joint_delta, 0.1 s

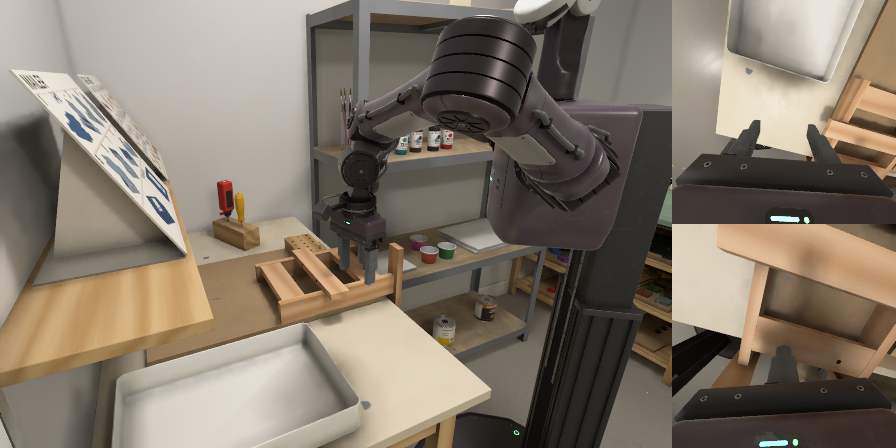R joints 103 24 -116 105 -69 7 109, 435 -83 105, -2 -2 -100, 87 -50 0, 0. L joints 131 46 -125 123 -71 20 32, 407 197 218, 0 -1 -100, 77 -64 0, 66. Torso joints 739. Base. Camera 294 861 574, 21 -91 -36, -97 -22 -1

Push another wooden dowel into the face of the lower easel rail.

R489495495490507493496500 L499499499497501500498500 B500500500
